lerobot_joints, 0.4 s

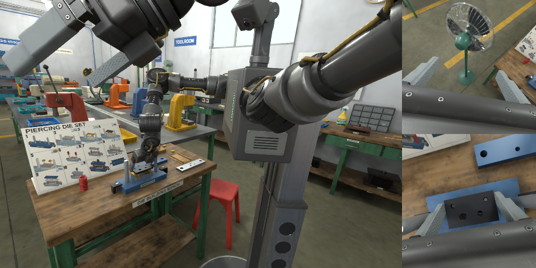R joints 95 -1 -133 102 -71 -21 57, 522 -164 85, 37 -33 -87, -68 -74 0, 93. L joints 28 116 14 140 -65 4 -39, 409 449 530, 80 4 -60, -6 -99 -15, 110. Torso joints 796. Base. Camera 237 702 536, 0 -96 -29, -100 -1 6
{"right_j1.pos": 95.5, "right_j2.pos": -0.8, "right_j3.pos": -133.0, "right_j4.pos": 102.1, "right_j5.pos": -71.4, "right_j6.pos": -20.5, "right_j7.pos": 57.4, "right_grip.pos": 85, "left_j1.pos": 27.9, "left_j2.pos": 116.4, "left_j3.pos": 14.0, "left_j4.pos": 140.4, "left_j5.pos": -65.3, "left_j6.pos": 3.9, "left_j7.pos": -38.6, "left_grip.pos": 100, "t1.pos": 795.9, "forward.pos": 0.0, "left.pos": 0.0, "turn_left.pos": 0.0}

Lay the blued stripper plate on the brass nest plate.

{"right_j1.pos": 94.5, "right_j2.pos": -1.1, "right_j3.pos": -133.4, "right_j4.pos": 101.2, "right_j5.pos": -71.2, "right_j6.pos": -21.2, "right_j7.pos": 57.2, "right_grip.pos": 76, "left_j1.pos": 28.0, "left_j2.pos": 116.4, "left_j3.pos": 13.9, "left_j4.pos": 140.4, "left_j5.pos": -65.3, "left_j6.pos": 4.0, "left_j7.pos": -38.6, "left_grip.pos": 100, "t1.pos": 796.0, "forward.pos": 0.0, "left.pos": 0.0, "turn_left.pos": 0.0}
